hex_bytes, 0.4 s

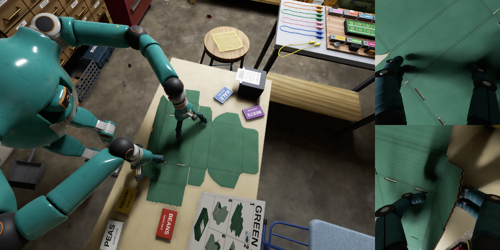R -146 749 168, 21 98 3, -97 22 -13, 39, tips 0 -29 129, 12 27 131, -12 28 131. L 22 750 325, 30 90 -32, -77 3 -64, 126, tips 0 74 145, 12 -74 147, -12 -74 147. Base. Camera 769, 0 91 42, 100 0 0

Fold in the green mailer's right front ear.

9107EF85077786E495B01800800800800800800800800800800800800800800800138800800800800800800800800800800800800
